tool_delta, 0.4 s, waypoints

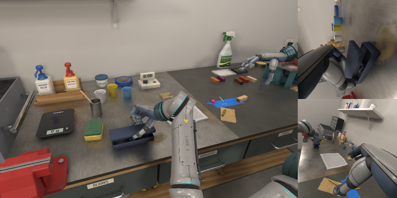R 445 296 707, -46 86 -21, -84 -36 40, 93, tips 15 -10 122, 21 103 119, 4 105 123, -13 105 119, -28 101 98. L -58 440 526, -69 69 -24, 34 1 -94, 26, tips 15 -14 122, 15 -76 123, 7 -33 70, -8 -28 64, -17 -31 57. Camera 496, 0 50 86, 100 0 0

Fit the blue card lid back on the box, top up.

R500500500 L501502503505502496484t501490499i501511499m500500500r500500498l501500501
